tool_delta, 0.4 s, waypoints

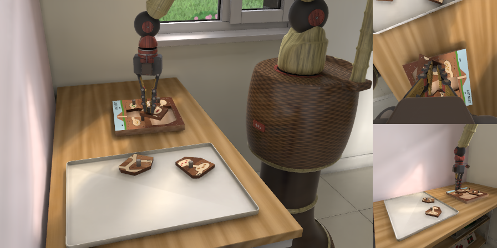R -125 496 1167, -1 100 -1, -100 -1 0, 12. Base. Camera 594, 0 44 90, 100 -1 0

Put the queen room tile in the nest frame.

R411475503500500462488 B500500500
